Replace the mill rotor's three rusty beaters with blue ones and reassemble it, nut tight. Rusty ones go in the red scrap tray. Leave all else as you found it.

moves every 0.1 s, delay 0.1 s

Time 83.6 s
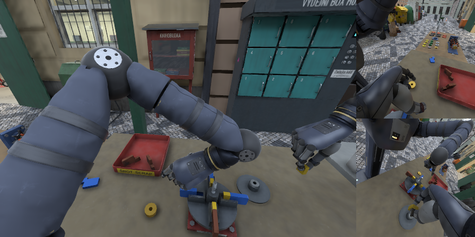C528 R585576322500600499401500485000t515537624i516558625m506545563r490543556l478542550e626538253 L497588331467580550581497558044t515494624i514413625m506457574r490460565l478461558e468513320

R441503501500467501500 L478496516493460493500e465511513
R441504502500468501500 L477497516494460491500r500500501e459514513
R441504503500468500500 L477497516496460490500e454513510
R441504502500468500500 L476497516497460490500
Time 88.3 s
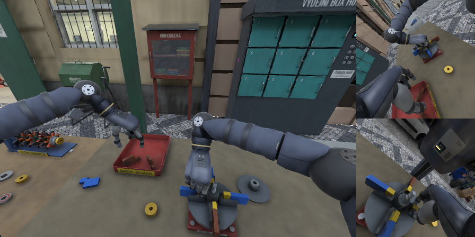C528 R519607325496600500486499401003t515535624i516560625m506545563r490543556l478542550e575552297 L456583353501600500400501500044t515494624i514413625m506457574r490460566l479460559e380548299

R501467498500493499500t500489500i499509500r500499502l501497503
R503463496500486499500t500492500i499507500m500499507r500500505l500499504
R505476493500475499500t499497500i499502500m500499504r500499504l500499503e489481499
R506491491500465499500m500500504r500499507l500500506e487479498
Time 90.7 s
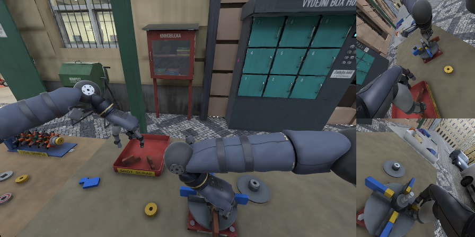C528 R527606313500600500599500487002t515535625i516559626m506544574r490541566l479539560e575540295 L456583353501600500400501500044t515494624i514413625m506457574r490460566l479460559e380548298

R500498500t502521491i503482492m500500497l501500497 L502500499t500497500i500504500
R500488500t503527488i505476488m500500497r500500497 L510501493t500489500i500512500
R502475500i505475488m500500497r500500497l501501498 L521501485501501500500t500489500i500512500
R512464502500496500500t503527488m500500497l500500498e508465486 L533502475501502500500t500489500i500512500
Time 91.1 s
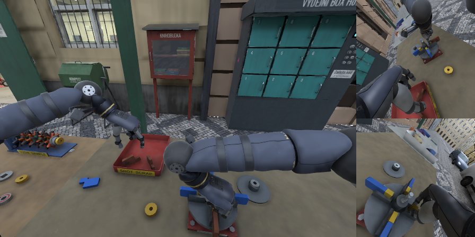C528 R527604313500600500599500487000t515537624i516558625m506544571r490540563l479539557e575539294 L458583352501600500400501500038t515491624i514418625m506457574r490460566l479460559e381548298

R524459504500491500500i505475488m500500497r500500497l500500498e514447475 L543503468500502500500t500491500i500505500e509488509
R540465507500484500500t504527488m500500497l500500498e524443463 L549504465500503500500t500493500i500505500e513483513
R553474510500479500500m500500497r500501497l500501498e536455458 L552504463500503500500t501496499i501508499m500500499r500500499e518481517
R559479511500477500500e543468455 L552504463500503500500t500499500i500503500m499500500r500499500e523480520
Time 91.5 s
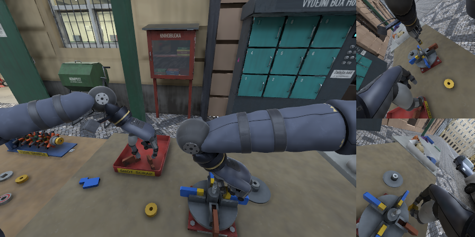C528 R537589315500600501600500501000t515537624i516558625m507544567r490540560l479540554e582520285 L475584340500600501400500503021t515478625i515428625m506457574r490460566l479460559e385543302

R560481511499476500500m500500497r500501498l500501498e547481455 L552504463500503500500t501494499i501507499r500500499e528476522
R559481511499476500500e550495456 L552504463500503499500t501484496i502514496m500500497r500500497l500500498e535474523
R558481511500476500500m500501498r499501498e550506456 L552504463500503499500t500499500i500498500m500500501r500500501l500501500e541472523
R556482511500478499500e545511457 L552504463500503499500t499505501r500500501e548470522
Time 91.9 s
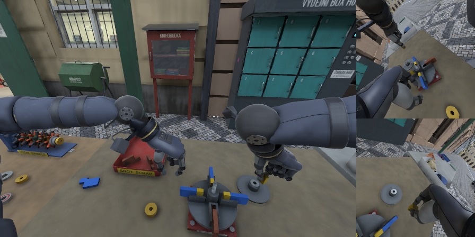C528 R562581320499600500594501535000t515537624i516558625m507544564r490541557l478541552e602511265 L498586324500600501400499508009t516471623i516437624m506457573r490460565l479460559e397533312

R551484510500480499500e539518463 L552506464500502499500t499509502e554470519
R539487507500484499500e530518472 L548513466500502499500l500500501e558473516
R526492505500489500500 L541523471500502499500e557479512
R512495503500494500500 L524533483e544490509
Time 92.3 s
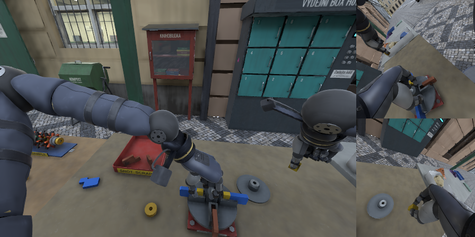C528 R584574324500600500579500561000t515537624i516558625m507545563r490542556l478541551e618518250 L519590308500600501401499512016t515475624i515431625m506457575r490460566l479461559e419520321

L508537495t500495500i499503500e528500507
R498499501501500499500 L500531500i499504500e516504506
L499522500i500504500e510504505
L500511500500501500500t500496500i500505500e505502503
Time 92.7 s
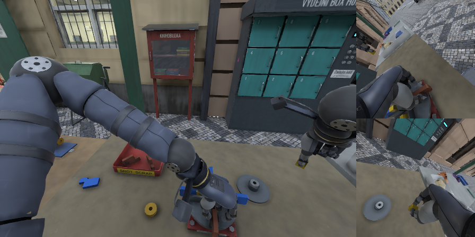C528 R587572325500600500576500565000t515537624i516558625m507545563r490542556l478541551e621519247 L526604303500600501401500513012t515472624i515433625m506457575r490460566l479461560e434518324

Lt500497500i500505500
L500500501500500500500t500497500i500505500
Lt500497500i501505500
Lt500497500i501505500
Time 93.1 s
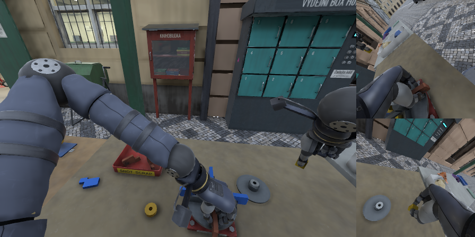C528 R587573325500600501576500565000t515537624i516558625m507545563r490542556l478541551e621519247 L526607303500600500401500514006t515468624i515438625m506457575r490460566l479461560e435519325

Lt500496500i501505500
Lt500496500i500502500
Lt500496499i500506498m500500499
Lt501485495i502515494m500500497r500500498l500499498
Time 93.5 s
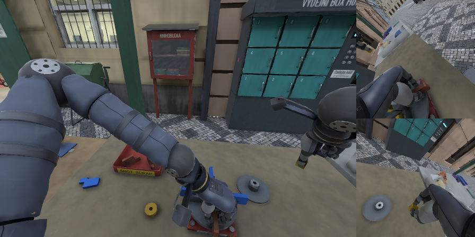C528 R587573325500600501576500565000t515537624i516558625m507545563r490542556l478541551e621519247 L526607304500600500401500514002t515466625i516442626m506457575r490460566l479461560e435519325

Lt503476489i505525488r500500497l501500497
Lt503473488i505526487m500500497l501499497
Lt503473488i505527487m500500497r500500497l501499497
Lm500500497r500500497
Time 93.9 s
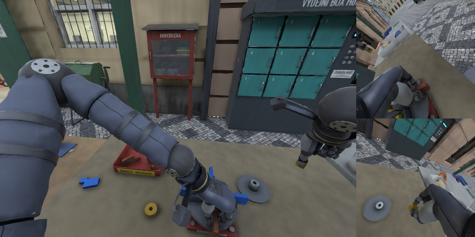C528 R587573325500600501576500565000t515537624i516558625m507545563r490542556l478541551e621519247 L526607304500600500401500514000t515464624i516444625m506457572r490460563l479461557e435519325

Lm500500497l500500498
Lm500500497r500500497l500500498
hold
Lm500500497r500499497l500499498
L500498500
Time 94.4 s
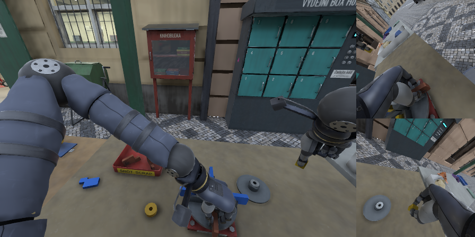C528 R587573325500600501576500565000t515537624i516558625m507545563r490542556l478541551e621519247 L526607304500600500401500513000t515464624i517444625m506456567r490460559l479460554e435519325

L500491500m500500497r500499498l500499498
L500482499
L500472499
Rt505527488r500501499l500501499 L498465502500499500500m500499498r499499499
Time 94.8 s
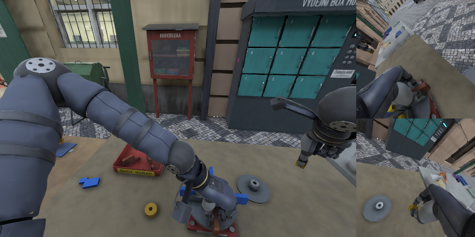C528 R587573325500600500576500565000t515537624i516558625m507545563r490542556l478541551e621519247 L526603304500600500401500513000t515464624i517444625m506456564r490459557l478459552e433518324

L490463514500495500500e473497490
L481468529500491500500e465501488
L474482542500487500500e463508489
L470498548500484500500e465513491
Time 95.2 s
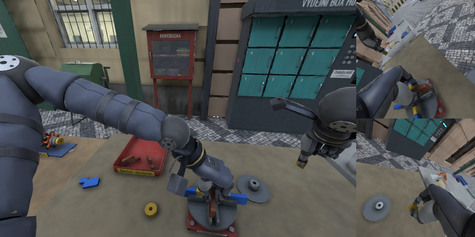C528 R587573325500600501576500565000t515537624i516558625m507545563r490543555l478542551e621519247 L522589310500600501400500506000t514464624i517444625m506455562r490458556l478459551e422517320

L468505551500483500500e468515491
L468506551500483500500e472516492
L469505551500483501500t505474489r500499499e475523496
L469506550500483501500e478524497
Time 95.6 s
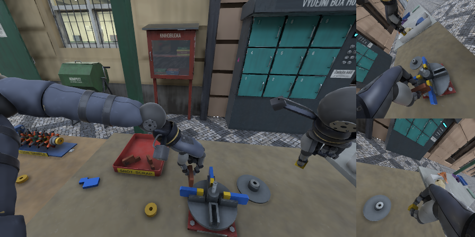C528 R587573325500600500576500565000t515537624i516558625m507545563r490543555l478542551e621519247 L509590331501600500402501482000t514464624i517444625m506455562r490458556l478459551e407524316

L468506551500483500500e479524496
L468505551501483500500
L469505551501483501500
L469505550500483501500t506473488
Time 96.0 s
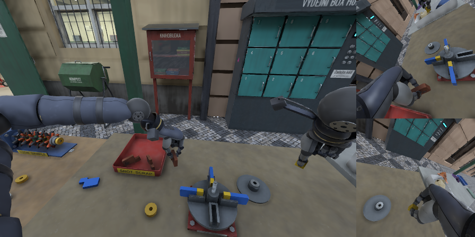C528 R587573325500600501576500565000t515537624i516558625m507545563r490543555l478542551e621519247 L495592353501600500410501457000t514464624i517444625m506455562r490457556l478459551e399534314

L469505550500483500500e495513501
L469505551501483500500
L468505551501483500500
L469504551501483500500
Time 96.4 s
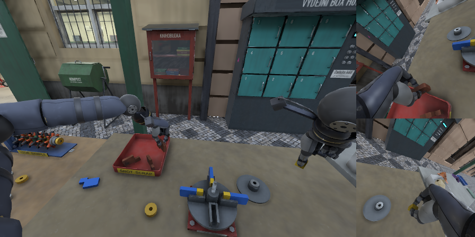C528 R587573325500600501576500565000t515537624i516558625m507545563r490543555l478542551e621519247 L481595376500600499423500436000t515464624i517444625m506455562r490457556l478459551e397539315

L470504550501483500500
L471507549501484500500e513502511
L475519542501486500500e514504512
L480532532501489501500e513509512
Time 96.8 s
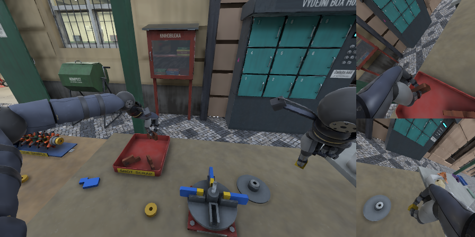C528 R587573325500600501576500565000t515537624i516558625m507545563r490543555l478542551e621519247 L467598397501600499442500419000t515464624i517444625m506455562r490457556l478459551e400541318

L490538517501494501500e508514509
L498536505
R500499499 L502527500
L501518499e500511502
